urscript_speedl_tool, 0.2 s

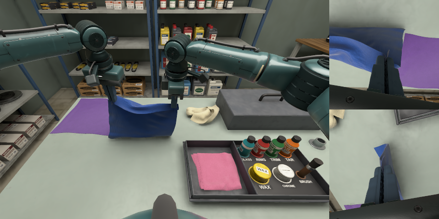R 35 323 419, -1 99 12, -2 12 -99, 3. L -187 293 416, -1 99 12, -98 -3 17, 3. Base. Head 0 40. Camera 546, 0 64 77, 100 0 0

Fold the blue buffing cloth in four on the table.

speedl(in_tool([0.008, 0.098, 0.067, -0.06, 0.02, 0.02]), a=5) # right
rq_move(248) # right
speedl(in_tool([0.108, -0.025, 0.080, 0.03, 0.05, -0.03]), a=5) # left
rq_move(248) # left
set_base([0.000, 0.000, 0.00])
set_head([0.00, 0.00])
